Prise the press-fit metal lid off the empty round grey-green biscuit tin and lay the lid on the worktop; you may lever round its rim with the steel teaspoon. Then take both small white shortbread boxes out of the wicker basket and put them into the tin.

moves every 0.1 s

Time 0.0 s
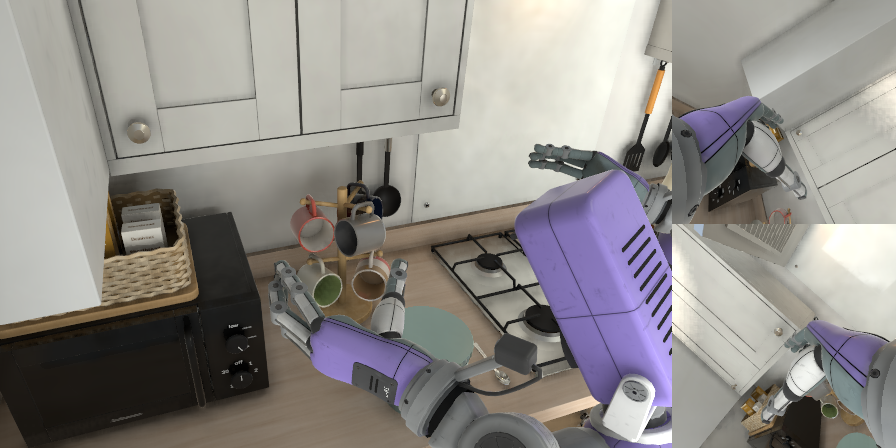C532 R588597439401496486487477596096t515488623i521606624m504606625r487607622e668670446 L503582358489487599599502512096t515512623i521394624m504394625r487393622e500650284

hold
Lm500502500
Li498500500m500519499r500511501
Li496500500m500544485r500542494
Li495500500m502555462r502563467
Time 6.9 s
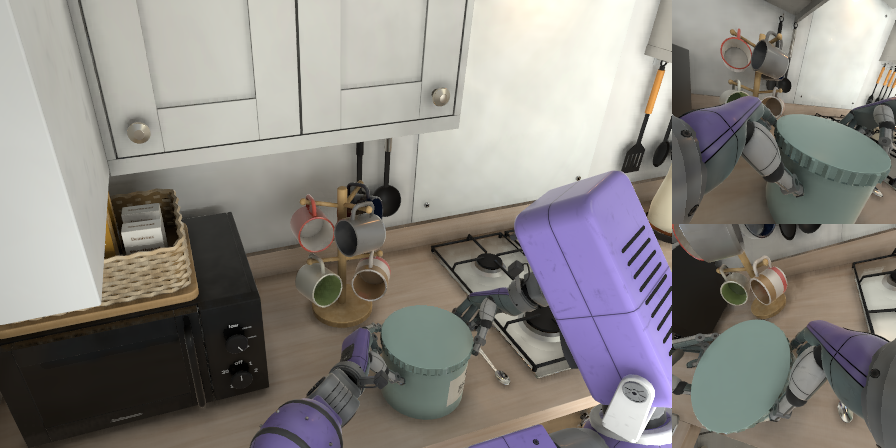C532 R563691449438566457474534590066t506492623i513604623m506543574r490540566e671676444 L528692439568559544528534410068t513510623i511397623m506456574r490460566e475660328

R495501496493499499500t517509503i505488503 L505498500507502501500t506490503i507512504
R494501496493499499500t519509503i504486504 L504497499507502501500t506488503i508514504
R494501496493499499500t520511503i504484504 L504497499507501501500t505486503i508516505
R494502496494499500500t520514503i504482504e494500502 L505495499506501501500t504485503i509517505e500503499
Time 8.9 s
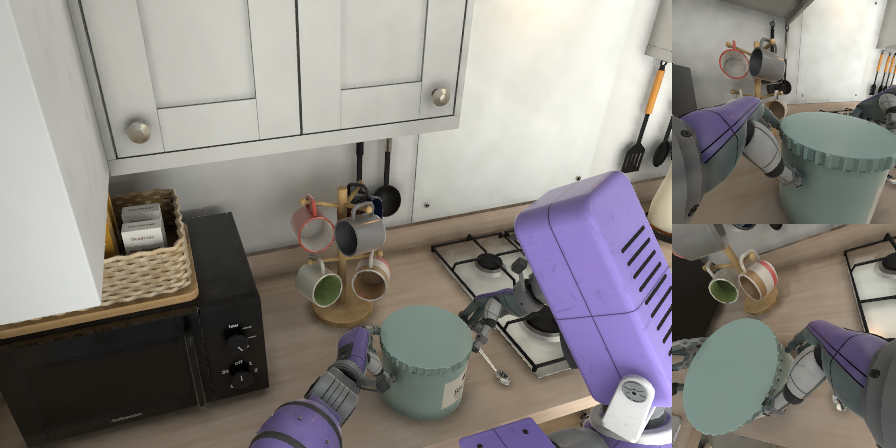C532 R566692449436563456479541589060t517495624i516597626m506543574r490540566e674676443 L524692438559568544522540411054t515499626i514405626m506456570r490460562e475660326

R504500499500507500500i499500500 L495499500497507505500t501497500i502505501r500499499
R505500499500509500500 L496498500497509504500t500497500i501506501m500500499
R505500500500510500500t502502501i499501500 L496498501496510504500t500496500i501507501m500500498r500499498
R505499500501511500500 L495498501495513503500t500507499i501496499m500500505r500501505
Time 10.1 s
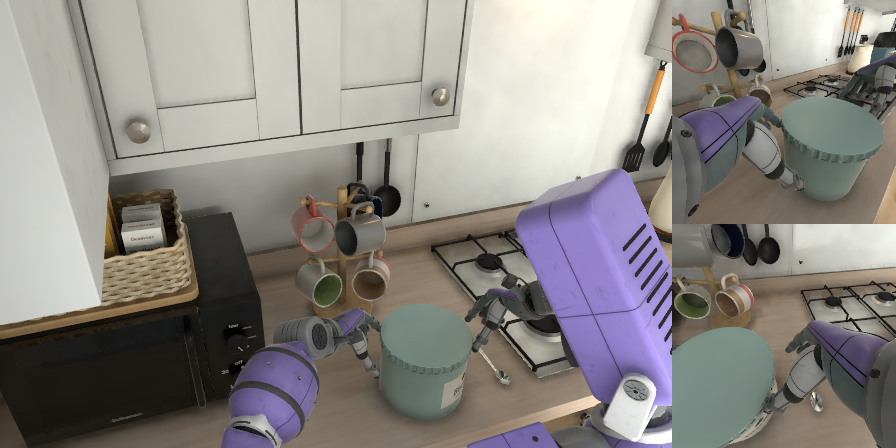C532 R570687449449586494510513599058t516497625i515598626m506543574r490540566e663667448 L521688437556583507490515402061t515504625i515400625m506456574r490460566e474656338

R498493500510502491500 L501496500495501503500i501503500
R496496500506501494500 L503497499497501502500
R495495500t501500500e490488503 L505495499
R496492501e496486502 L505492499i501502501e499496501
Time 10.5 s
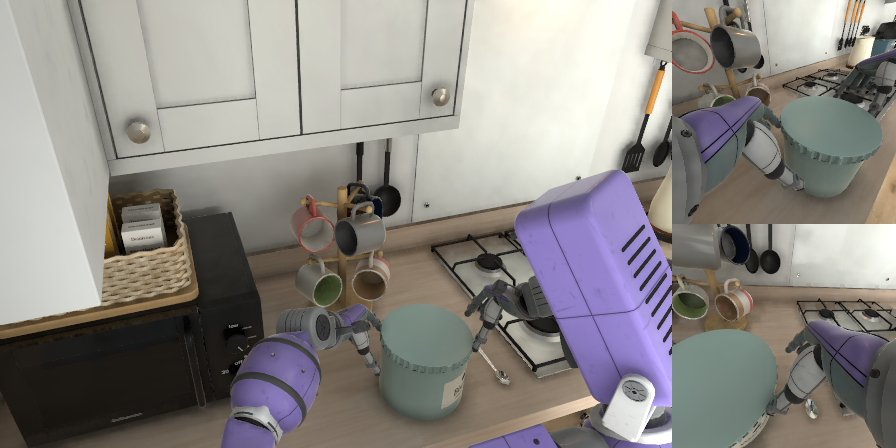C532 R569686450455589501511505599059t512496624i515598626m506543574r490540566e656662450 L521686437554584503489511401060t515504625i515401625m506456574r490460566e474655340

R497486501500500500500t505500500e499482501 L505487498
R498481500t507501500e499480500 L504482499
R499483500t509501501e498482499 L503484499i503504501
R499486501500501500500t510503501e497491500 L502487500i503505501
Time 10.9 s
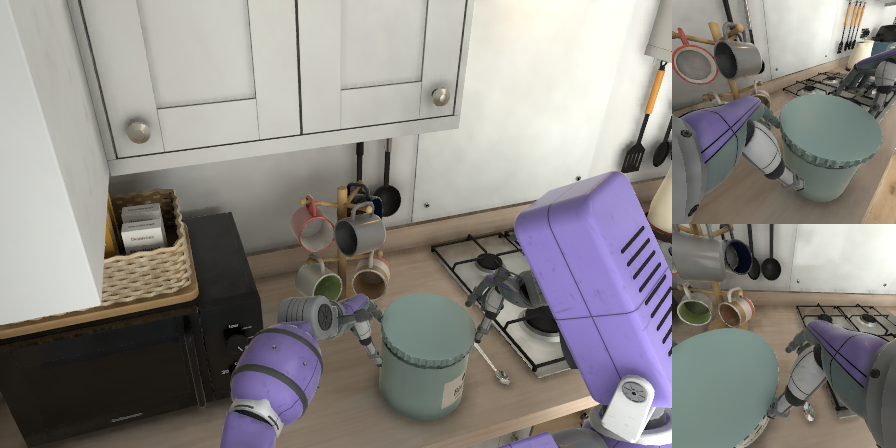C532 R569679450455590501511504599062t510494623i515598626m506543574r490540566e656654450 L522679437554584503490511401060t515504625i513401625m506456574r490460566e474653340

R499491501t511503502e497495500 L502492500500501500500
Rt511504502 L502496499i504504501
R498499500t512504501
Rt512505501
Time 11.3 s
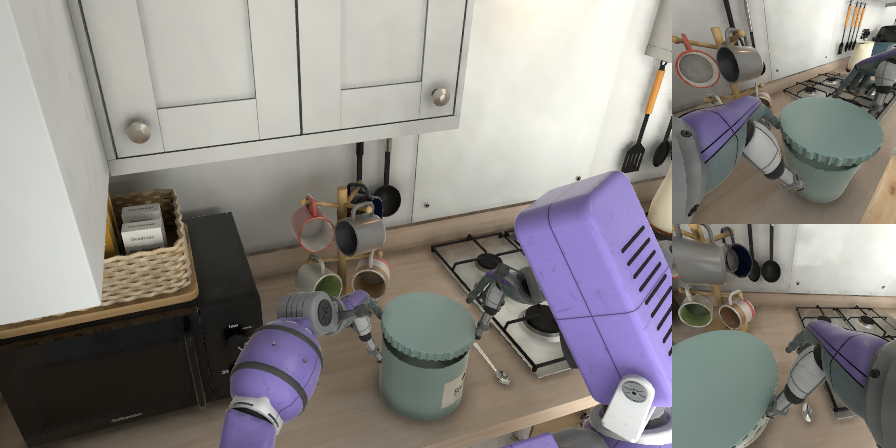C532 R569677450456590501511504599061t511494624i515598626m506543574r490540566e656653450 L522678437554584504490511401060t515504625i513402625m506456574r490460566e474652340

Rt513505501
Rt513505501 Li505504502
Rt513505501
R494500498501502502500t514505501 L499500498500501500500i505505502
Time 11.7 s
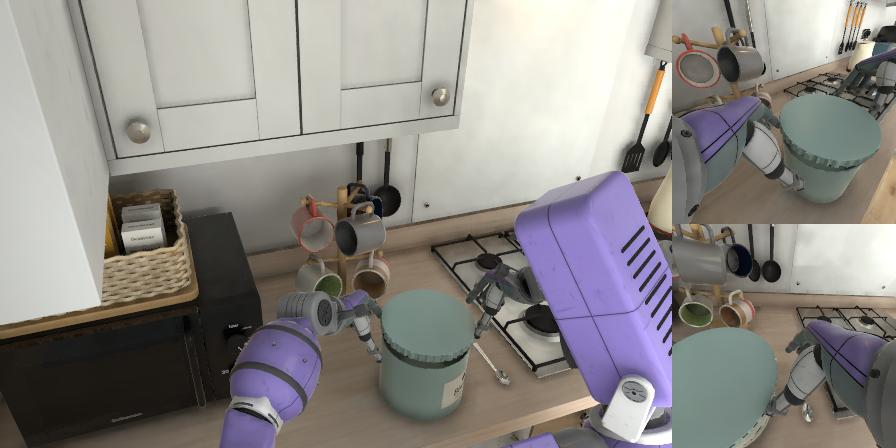C532 R569677450456590501511504599060t512496624i515598626m506543574r490540566e656653450 L521678437554584504490511401060t515504625i514401625m506456574r490460566e474652340

R489499495502503505500e492494501 L493500495500500500500i506506502
R479499490504504508500t514504501e482489501 L483500491500499499500
R470498487506504511500t514505501e471491501 L474499487500498499500i506506502
R462497485508504514500t514505501e463498502 L468499485500496499500i506507502
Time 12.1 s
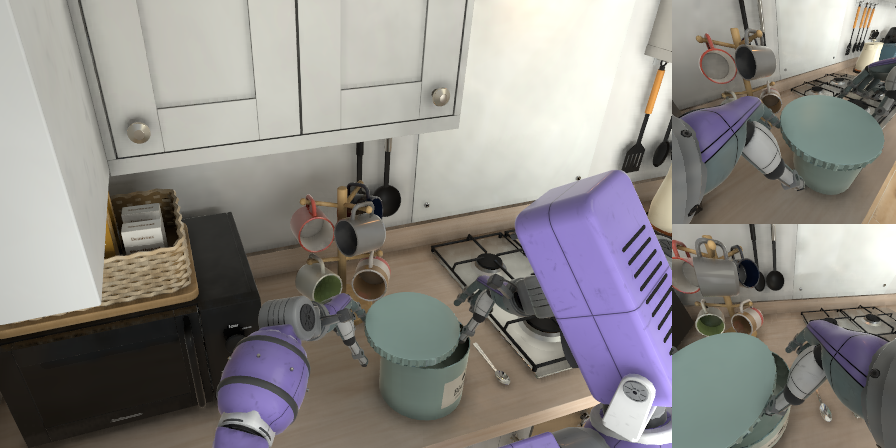C532 R560677446446584508514499599060t514496624i515598626m506543574r490540566e650650450 L512677433554584507495511401060t515504625i515401625m506456574r490460566e474654335

R459498485508503516500t514505501e460505501 L464500483500496499500
R459498488508500516500e465509500 L464500482500496499500
R458499491508497517500t515505501e469517499 L464500481500496499500i505508502
R460500496507494516500 L468501482499497500500
